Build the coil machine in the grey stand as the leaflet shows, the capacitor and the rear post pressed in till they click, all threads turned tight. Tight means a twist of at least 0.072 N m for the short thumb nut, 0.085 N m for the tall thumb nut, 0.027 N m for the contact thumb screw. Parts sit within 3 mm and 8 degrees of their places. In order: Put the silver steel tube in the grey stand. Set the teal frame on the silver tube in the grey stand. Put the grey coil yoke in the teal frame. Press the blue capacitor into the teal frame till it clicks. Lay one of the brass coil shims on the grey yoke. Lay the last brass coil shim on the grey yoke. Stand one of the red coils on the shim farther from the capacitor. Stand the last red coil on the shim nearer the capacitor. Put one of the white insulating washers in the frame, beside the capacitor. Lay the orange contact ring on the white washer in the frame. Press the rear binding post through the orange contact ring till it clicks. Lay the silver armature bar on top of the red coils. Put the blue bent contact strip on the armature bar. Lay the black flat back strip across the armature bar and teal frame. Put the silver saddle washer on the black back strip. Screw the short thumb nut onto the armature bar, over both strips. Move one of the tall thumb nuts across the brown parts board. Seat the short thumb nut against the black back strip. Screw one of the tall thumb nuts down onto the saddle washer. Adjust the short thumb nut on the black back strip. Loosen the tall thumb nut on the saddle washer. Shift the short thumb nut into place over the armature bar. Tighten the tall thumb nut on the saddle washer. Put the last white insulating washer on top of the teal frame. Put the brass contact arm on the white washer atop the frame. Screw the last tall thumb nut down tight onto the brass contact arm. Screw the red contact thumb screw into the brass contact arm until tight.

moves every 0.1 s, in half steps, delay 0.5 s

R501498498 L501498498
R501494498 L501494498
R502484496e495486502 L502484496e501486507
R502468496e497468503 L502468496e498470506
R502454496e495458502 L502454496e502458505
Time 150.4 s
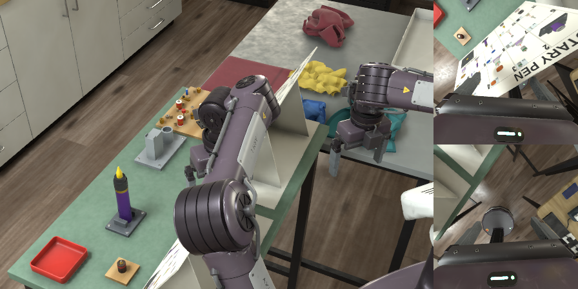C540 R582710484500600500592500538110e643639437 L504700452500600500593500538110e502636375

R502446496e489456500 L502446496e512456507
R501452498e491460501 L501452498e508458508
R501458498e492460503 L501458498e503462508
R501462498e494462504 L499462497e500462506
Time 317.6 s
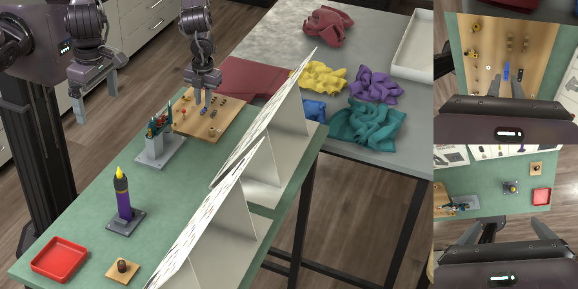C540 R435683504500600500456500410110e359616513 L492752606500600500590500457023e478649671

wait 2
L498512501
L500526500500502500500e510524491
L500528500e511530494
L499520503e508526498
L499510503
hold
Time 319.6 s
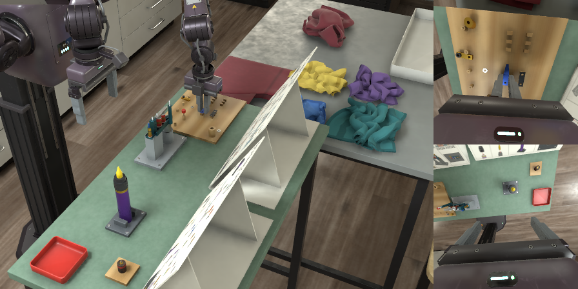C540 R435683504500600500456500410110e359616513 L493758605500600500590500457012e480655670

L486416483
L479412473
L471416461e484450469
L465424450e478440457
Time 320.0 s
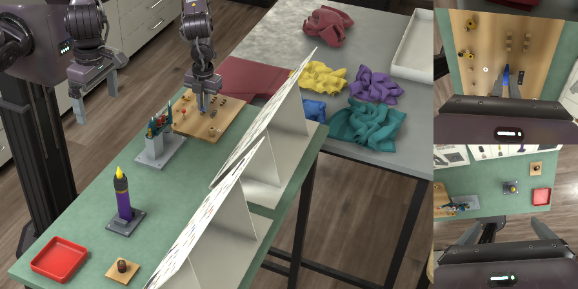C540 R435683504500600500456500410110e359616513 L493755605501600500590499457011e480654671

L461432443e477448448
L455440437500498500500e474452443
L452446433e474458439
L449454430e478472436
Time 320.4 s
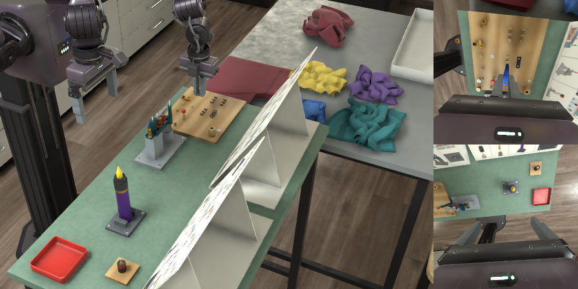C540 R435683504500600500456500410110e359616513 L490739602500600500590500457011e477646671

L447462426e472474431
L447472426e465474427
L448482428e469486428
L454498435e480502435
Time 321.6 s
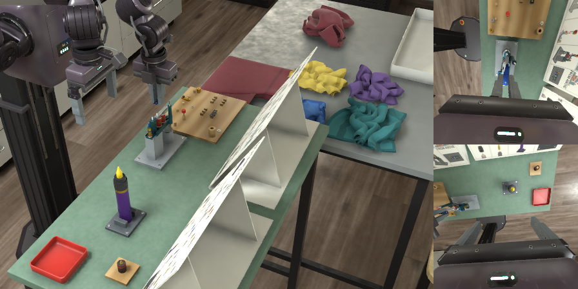C540 R435683504500600500456500410110e360616513 L462719560500600501590500457011e462629634

L499498504
L499500504
L499502504
L501506502
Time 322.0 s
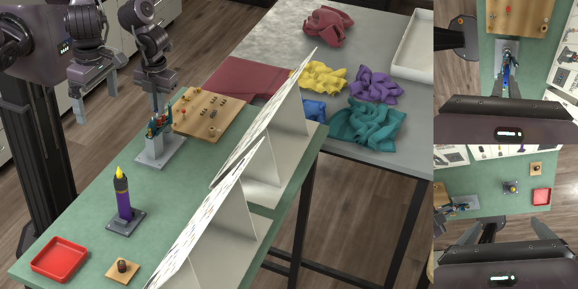C540 R435683504500600500456500410110e359616513 L462724560500600500590500457011e464632632

L501506502
L499506503
L499504503
L499504503
L499506504
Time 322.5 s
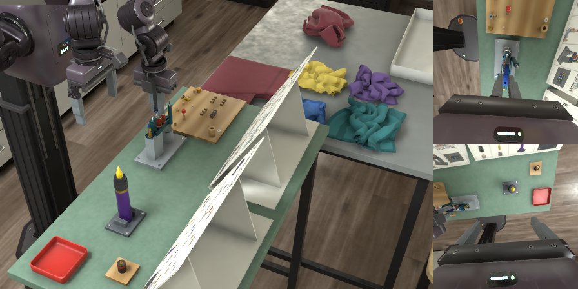C540 R435683504500600500456500410110e359616513 L462725560500600500590500457011e464632632

L499510504
L499500503500500500500
L499498504
hold
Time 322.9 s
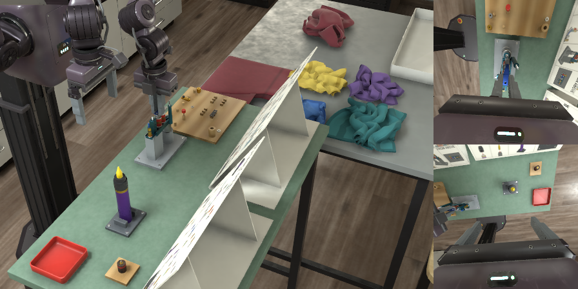C540 R435683504500600500456500410110e360616513 L462726559500600500590500457011e464633632

hold
hold
hold
hold
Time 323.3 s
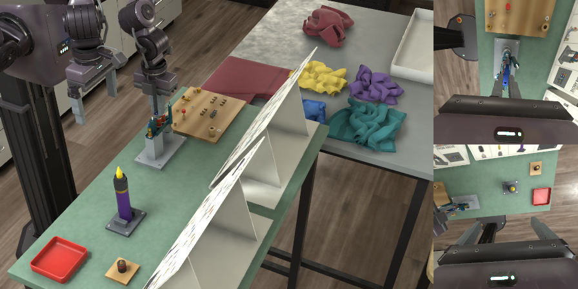C540 R435683504500600500456500410110e360616513 L462726559500600500590500457011e464633632

L499500504
L500502506500498500500
L500504506
L499506504
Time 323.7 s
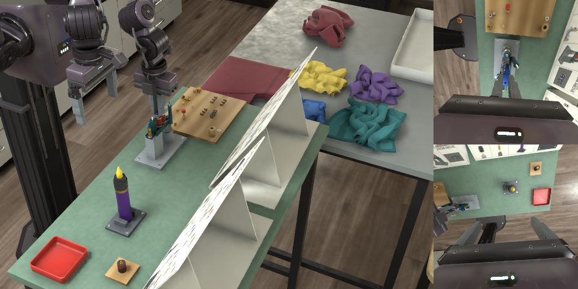C540 R435683504500600500456500410110e360616513 L462726559500600500590500457011e464633632

L499510504
L499512504
L499498504500500500500
hold
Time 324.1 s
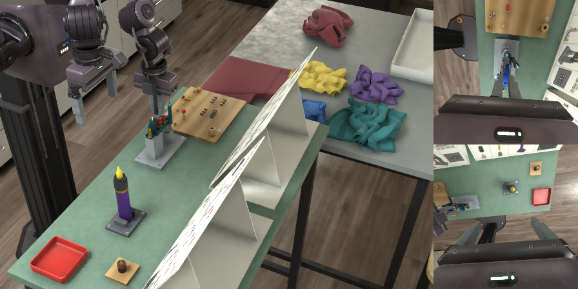C540 R435683504500600500456500410110e360616513 L462726559500600500591500458011e464633632

hold
hold
hold
hold
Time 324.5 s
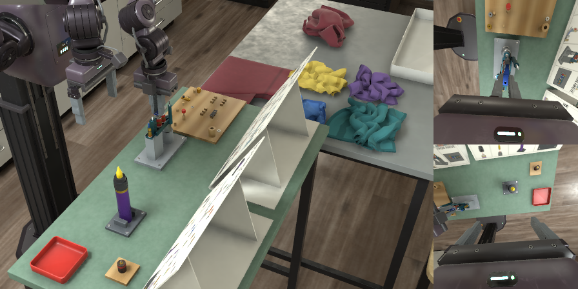C540 R434683504500600500456500410110e360616513 L462726559500600499591499458011e465633632

hold
L499500504
L498496507501502502500
L498494507
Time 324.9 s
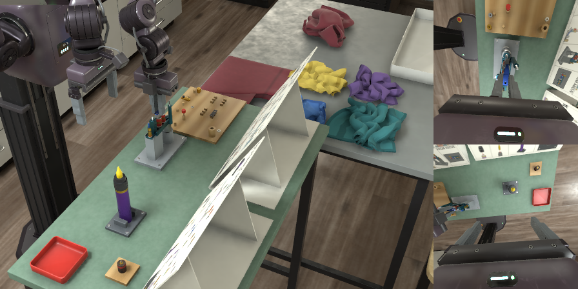C540 R435683504500600500456500410110e360616513 L462726560500600499591500458011e465633632

L499498504502502499500
L499502503
L499504503
L499506503
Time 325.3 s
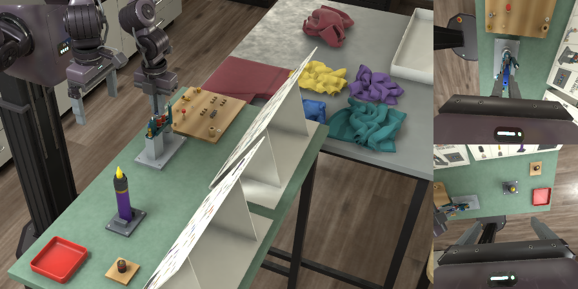C540 R435683504500600500456500410110e359616513 L462726560500600499591499458011e465633632

L499506504
L499506504
L499506503
L499506503
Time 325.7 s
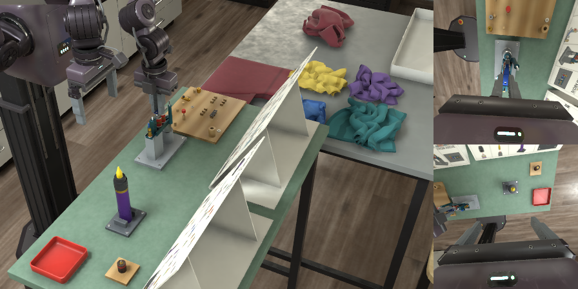C540 R435683504500600500456500410110e359616513 L462726560500600501590500456011e464633632

hold
hold
hold
hold
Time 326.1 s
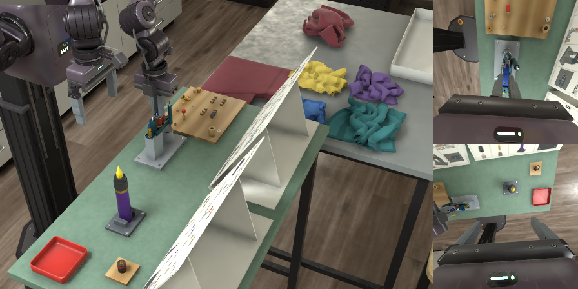C540 R435683504500600500456500410110e359616513 L462727560500600501590500457011e465633632

hold
L497500505
hold
L499500504
